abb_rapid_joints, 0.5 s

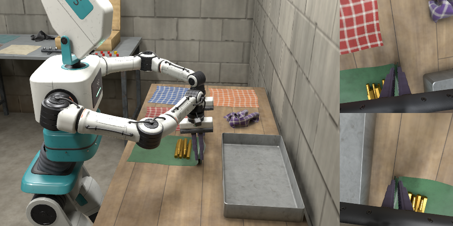R joints 77 5 -78 69 68 -93 -24, 540 1 35, 11 -1 -99, -99 9 -11, 10. L joints 85 37 -90 82 83 -82 -51, 561 215 36, 10 -1 -99, 99 -10 10, 9. Torso joints 329. Base. Camera 432 -1441 876, -1 91 -41, 100 1 0
T_ROB_R: MoveAbsJ [77.1,5.4,-77.5,69.1,68.3,-93.2,-23.7], vmax, fine, tool0;
T_ROB_R: g_MoveTo 9.9;
T_ROB_L: MoveAbsJ [85.0,37.4,-89.8,82.0,82.6,-82.1,-50.5], vmax, fine, tool0;
T_ROB_L: g_MoveTo 9.3;
Set_torso [329.5];
Set_base [0.0,0.0,0.0];

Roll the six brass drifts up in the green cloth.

T_ROB_R: MoveAbsJ [77.6,9.7,-79.8,87.2,61.3,-94.7,-10.7], vmax, fine, tool0;
T_ROB_R: g_MoveTo 7.5;
T_ROB_L: MoveAbsJ [87.3,47.3,-91.5,101.3,75.2,-76.4,-39.7], vmax, fine, tool0;
T_ROB_L: g_MoveTo 7.2;
Set_torso [327.9];
Set_base [-0.1,0.0,0.0];
